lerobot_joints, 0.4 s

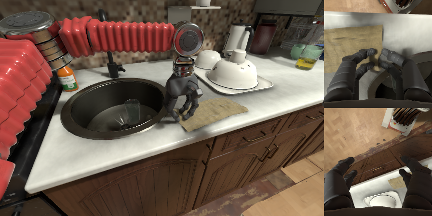R joints 144 42 -104 96 122 -102 -58, 500 -218 1042, 0 0 -100, -36 93 0, 108, tips 18 -62 147, 18 62 147, -18 62 147, -18 -62 147. L joints 123 35 -101 100 107 -88 18, 539 140 880, 0 -1 -100, -71 70 0, 13, tips 18 15 146, 18 -14 146, -18 -15 146, -18 14 146. Torso joints 247. Camera 169 36 1183, 73 34 -59, 42 -91 0
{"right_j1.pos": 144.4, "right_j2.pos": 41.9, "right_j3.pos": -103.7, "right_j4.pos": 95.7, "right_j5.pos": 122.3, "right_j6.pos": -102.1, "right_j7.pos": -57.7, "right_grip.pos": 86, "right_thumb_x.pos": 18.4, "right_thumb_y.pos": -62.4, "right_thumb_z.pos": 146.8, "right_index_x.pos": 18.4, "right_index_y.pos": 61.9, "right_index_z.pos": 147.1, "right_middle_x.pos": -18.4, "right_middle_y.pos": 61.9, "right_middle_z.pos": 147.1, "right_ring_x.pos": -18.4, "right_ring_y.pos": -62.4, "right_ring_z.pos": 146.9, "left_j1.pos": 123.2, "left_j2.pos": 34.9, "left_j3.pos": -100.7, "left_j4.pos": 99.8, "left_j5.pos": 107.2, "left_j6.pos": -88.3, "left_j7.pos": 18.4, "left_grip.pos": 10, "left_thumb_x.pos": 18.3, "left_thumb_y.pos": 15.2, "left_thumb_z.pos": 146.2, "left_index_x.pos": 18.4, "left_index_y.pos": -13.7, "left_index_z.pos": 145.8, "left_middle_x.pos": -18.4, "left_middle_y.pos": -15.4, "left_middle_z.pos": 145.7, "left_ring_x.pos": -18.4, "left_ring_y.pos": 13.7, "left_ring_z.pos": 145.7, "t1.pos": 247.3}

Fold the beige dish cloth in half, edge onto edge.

{"right_j1.pos": 139.5, "right_j2.pos": 34.0, "right_j3.pos": -103.7, "right_j4.pos": 88.0, "right_j5.pos": 120.0, "right_j6.pos": -98.7, "right_j7.pos": -65.0, "right_grip.pos": 67, "right_thumb_x.pos": 18.4, "right_thumb_y.pos": -52.5, "right_thumb_z.pos": 146.9, "right_index_x.pos": 18.4, "right_index_y.pos": 44.8, "right_index_z.pos": 147.0, "right_middle_x.pos": -18.4, "right_middle_y.pos": 44.8, "right_middle_z.pos": 147.0, "right_ring_x.pos": -18.4, "right_ring_y.pos": -44.9, "right_ring_z.pos": 146.8, "left_j1.pos": 126.4, "left_j2.pos": 35.4, "left_j3.pos": -98.1, "left_j4.pos": 97.7, "left_j5.pos": 110.3, "left_j6.pos": -93.1, "left_j7.pos": 16.8, "left_grip.pos": 18, "left_thumb_x.pos": 18.3, "left_thumb_y.pos": 20.0, "left_thumb_z.pos": 146.1, "left_index_x.pos": 18.4, "left_index_y.pos": -19.0, "left_index_z.pos": 146.3, "left_middle_x.pos": -18.4, "left_middle_y.pos": -19.2, "left_middle_z.pos": 147.0, "left_ring_x.pos": -18.4, "left_ring_y.pos": 20.8, "left_ring_z.pos": 146.3, "t1.pos": 247.0}
